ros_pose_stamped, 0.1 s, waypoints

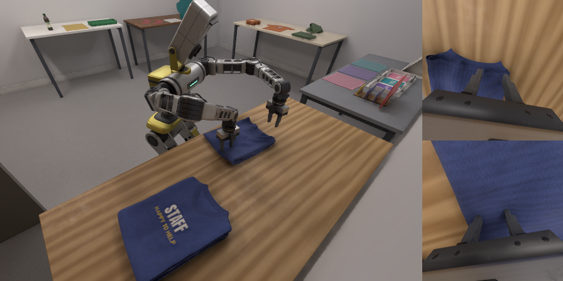R 363 -103 821, -1 0 -100, 51 86 0, 49. L 541 123 898, 1 0 -100, 86 -51 1, 44. Base. Camera 619 -847 1540, -32 68 -65, 90 44 2
right_pose: {position: {x: 0.3629, y: -0.1034, z: 0.8214}, orientation: {x: -0.262, y: -0.965, z: 0.001, w: 0.003}}
right_gripper: {position: 0.0491}
left_pose: {position: {x: 0.5412, y: 0.1227, z: 0.8975}, orientation: {x: 0.868, y: 0.497, z: 0.002, w: 0.003}}
left_gripper: {position: 0.0441}
base: {forward: 0.0000, left: 0.0000, turn_left: 0.000}

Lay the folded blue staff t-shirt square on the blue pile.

right_pose: {position: {x: 0.3634, y: -0.1053, z: 0.8447}, orientation: {x: -0.262, y: -0.965, z: 0.003, w: 0.003}}
left_pose: {position: {x: 0.5027, y: 0.0995, z: 0.9001}, orientation: {x: 0.821, y: 0.571, z: 0.002, w: 0.002}}
left_gripper: {position: 0.0471}
base: {forward: 0.0001, left: 0.0000, turn_left: 0.000}
